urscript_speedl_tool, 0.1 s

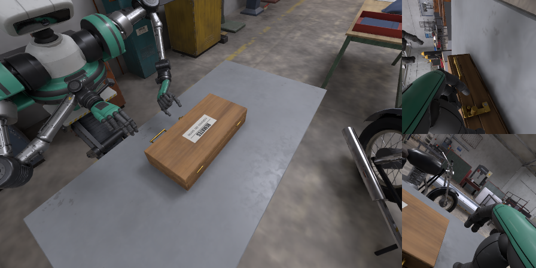R -285 480 448, 43 85 -30, 69 -53 -50, 60, tips 15 9 124, 24 84 126, 6 84 125, -10 40 66, -21 39 60. L -162 594 689, 60 66 -44, 59 1 81, 41, tips 15 -9 124, 15 -86 126, 6 -44 75, -10 -40 66, -21 -39 59. Base. Camera 681, -4 75 66, 100 5 0

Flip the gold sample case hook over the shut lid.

speedl(in_tool([0.000, 0.000, 0.000, 0.00, 0.00, 0.00]), a=5) # right
rq_move(96) # right
set_thumb([0.000, 0.000, 0.000]) # right
set_index([0.000, 0.000, 0.000]) # right
set_middle([0.000, 0.000, 0.000]) # right
set_ring([0.000, 0.000, 0.000]) # right
set_little([0.000, 0.000, 0.000]) # right
speedl(in_tool([-0.010, 0.025, -0.030, -0.02, -0.04, 0.05]), a=5) # left
rq_move(147) # left
set_thumb([0.000, 0.000, 0.000]) # left
set_index([0.000, 0.007, -0.010]) # left
set_middle([0.000, 0.000, 0.000]) # left
set_ring([0.000, 0.000, 0.000]) # left
set_little([0.000, 0.000, 0.000]) # left
set_base([0.000, 0.000, 0.00])
